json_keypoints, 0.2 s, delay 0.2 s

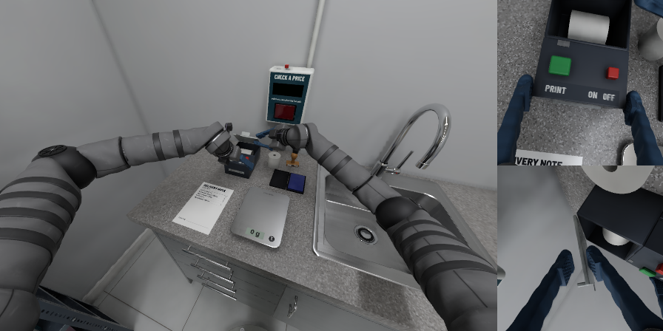R 778 -30 1042, 66 59 -46, -71 30 -64, 18. L 674 67 982, 54 -19 -82, -32 -95 0, 122. Camera 105 2 1437, 77 2 -63, 2 -100 0
{"right": {"points": [698.4, -101.2, 1096.4, 791.6, -35.7, 1054.0, 764.4, -24.2, 1029.4]}, "left": {"points": [609.1, 89.4, 1080.5, 651.6, -0.1, 982.4, 697.3, 134.5, 982.3]}}

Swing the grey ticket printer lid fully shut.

{"right": {"points": [686.2, -95.3, 1092.2, 768.6, -25.4, 1036.6, 742.0, -26.6, 1008.9]}, "left": {"points": [609.1, 89.4, 1080.5, 653.1, 4.5, 982.4, 695.7, 129.7, 982.3]}}
